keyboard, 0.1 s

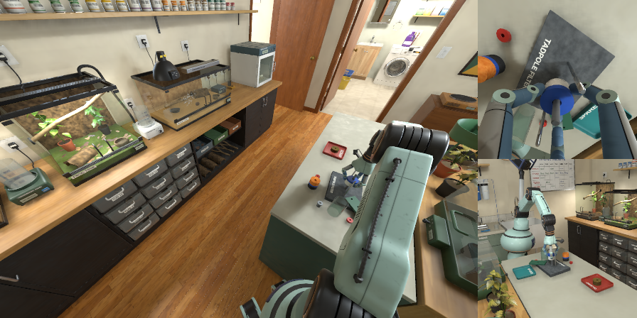R 579 639 514, -2 100 0, 85 2 -53, 43, tips 0 -30 146, 25 14 146, -25 15 146. Base. Camera 739, 0 69 73, 100 0 0

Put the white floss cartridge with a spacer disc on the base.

> f12 x15
